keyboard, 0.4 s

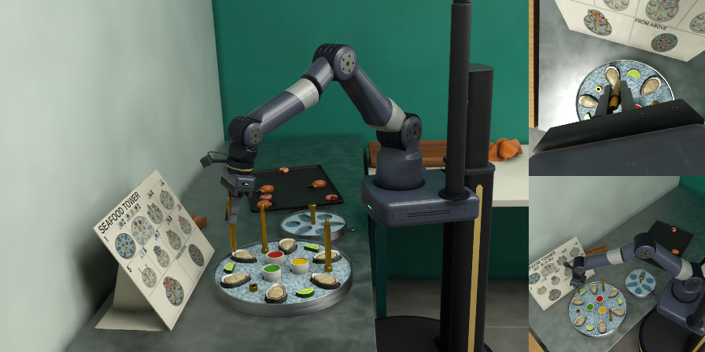R -123 562 1367, -24 96 -10, -38 0 93, 15. Base. Camera 761, -2 32 95, 100 7 0

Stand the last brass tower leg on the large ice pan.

> d35 f39 s51 x7
